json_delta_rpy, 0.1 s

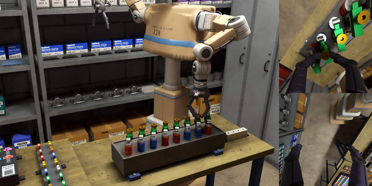R 312 -354 1334, 0 0 -100, 0 100 0, 126, tips 0 -74 146, 0 74 147. L 362 447 994, 0 0 -100, 41 -91 0, 19, tips 0 18 146, 0 -17 146. Base. Camera 1452 1135 1582, -66 -66 -35, -71 71 0

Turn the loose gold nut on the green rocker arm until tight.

{"left": {"rotation": {"roll": 0.0, "pitch": 0.0, "yaw": -12.4}, "grip": 0.03}}
